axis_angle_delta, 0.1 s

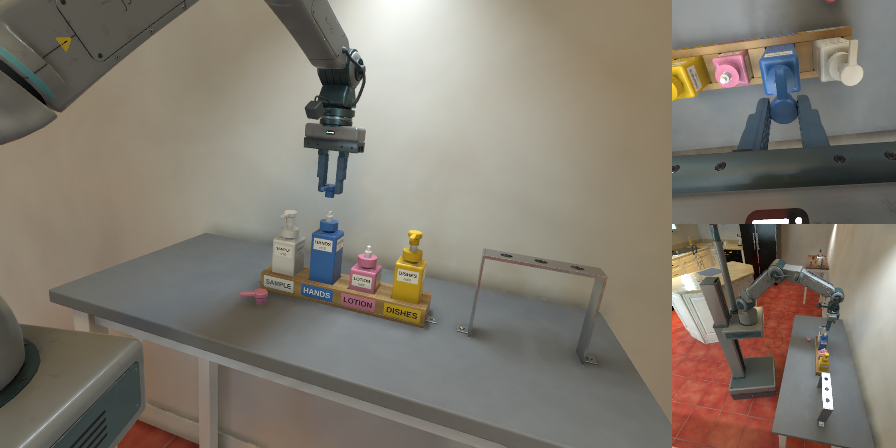R 608 -269 235, -1 1 -100, 30 95 0, 25. Base. Camera -173 -339 367, 96 7 -26, 9 -99 8

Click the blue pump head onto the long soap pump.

position: 0.1 -0.7 -1.0; rotation: -0.17 -0.07 0.98 1.3; gripper: 1.5
